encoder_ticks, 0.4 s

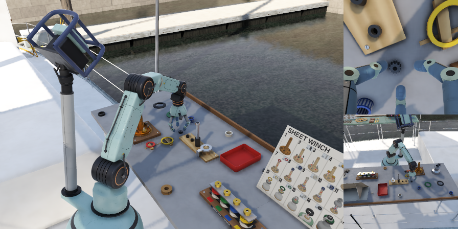R joints -7 22 85 0 61 -99, 521 67 41, 0 2 -100, -27 96 2, 51, tips 0 -33 147, 29 17 146, -29 17 147. Torso joints 140. Base. Camera -633 -838 941, 67 56 -49, 61 -79 -5
1970,2302,3016,2044,2742,921,51,0,-33,147,29,17,146,-29,17,147,140,0,0,2048

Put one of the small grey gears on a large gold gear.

1974,2315,2998,2032,2745,902,51,0,-33,147,29,17,146,-29,17,147,140,0,0,2048
